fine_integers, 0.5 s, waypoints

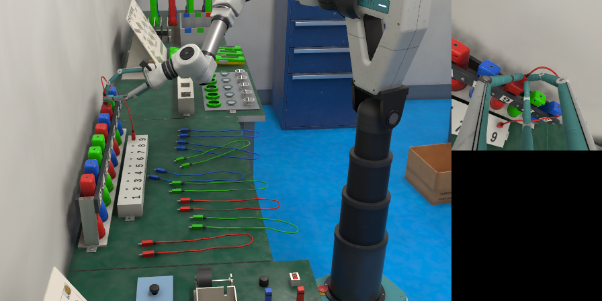R 612 -534 204, 81 -42 -40, -40 -90 14, 6, tips 0 -14 199, 6 3 197, -5 3 198. Base. Camera 1041 1111 863, -41 -79 -45, -89 46 0
61172,-53429,20374,23463,-3841,14742,551,0,-1441,19879,613,316,19682,-512,343,19770,0,0,0

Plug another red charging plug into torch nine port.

60789,-53512,19129,23566,-4098,14959,3051,0,1991,18290,-820,-2037,18684,827,-2163,18568,2,11,-1
